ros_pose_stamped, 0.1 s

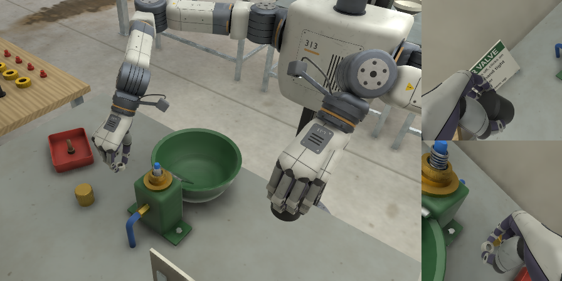R 589 -318 884, 0 0 -100, 99 12 0, 9, tips 15 29 124, 16 62 125, 7 44 65, -10 41 58, -21 40 53. L 567 114 1072, 0 0 -100, -99 17 0, 47, tips 15 -13 124, 21 -75 125, 4 -76 125, -12 -68 122, -28 -70 110. Base. Camera 962 214 1508, -63 -42 -65, -59 81 5
right_pose: {position: {x: 0.5889, y: -0.3176, z: 0.8842}, orientation: {x: 0.663, y: 0.749, z: 0.002, w: 0.001}}
right_gripper: {position: 0.0088}
right_thumb: {thumb_x: 0.0153, thumb_y: 0.0289, thumb_z: 0.1239}
right_index: {index_x: 0.0158, index_y: 0.0615, index_z: 0.1254}
right_middle: {middle_x: 0.0069, middle_y: 0.0440, middle_z: 0.0651}
right_ring: {ring_x: -0.0097, ring_y: 0.0406, ring_z: 0.0575}
right_little: {little_x: -0.0214, little_y: 0.0403, little_z: 0.0525}
left_pose: {position: {x: 0.5668, y: 0.1145, z: 1.0725}, orientation: {x: -0.645, y: 0.764, z: 0.001, w: 0.000}}
left_gripper: {position: 0.0474}
left_thumb: {thumb_x: 0.0151, thumb_y: -0.0133, thumb_z: 0.1241}
left_index: {index_x: 0.0212, index_y: -0.0752, index_z: 0.1253}
left_middle: {middle_x: 0.0042, middle_y: -0.0762, middle_z: 0.1254}
left_ring: {ring_x: -0.0124, ring_y: -0.0681, ring_z: 0.1215}
left_little: {little_x: -0.0279, little_y: -0.0705, little_z: 0.1096}
base: {forward: 0.0000, left: 0.0000, turn_left: 0.000}

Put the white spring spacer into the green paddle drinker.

right_pose: {position: {x: 0.5890, y: -0.3165, z: 0.9356}, orientation: {x: 0.653, y: 0.758, z: 0.001, w: 0.001}}
right_gripper: {position: 0.0000}
right_thumb: {thumb_x: 0.0164, thumb_y: 0.0420, thumb_z: 0.1202}
right_index: {index_x: 0.0176, index_y: 0.0487, index_z: 0.1208}
right_middle: {middle_x: 0.0069, middle_y: 0.0450, middle_z: 0.0634}
right_ring: {ring_x: -0.0097, ring_y: 0.0415, ring_z: 0.0567}
right_little: {little_x: -0.0212, little_y: 0.0408, little_z: 0.0520}
left_pose: {position: {x: 0.5668, y: 0.1144, z: 1.0728}, orientation: {x: -0.645, y: 0.764, z: 0.001, w: 0.000}}
left_gripper: {position: 0.0321}
left_thumb: {thumb_x: 0.0161, thumb_y: -0.0393, thumb_z: 0.1186}
left_index: {index_x: 0.0193, index_y: -0.0607, index_z: 0.1226}
left_middle: {middle_x: 0.0054, middle_y: -0.0656, middle_z: 0.1227}
left_ring: {ring_x: -0.0122, ring_y: -0.0670, ring_z: 0.1213}
left_little: {little_x: -0.0279, little_y: -0.0703, little_z: 0.1095}
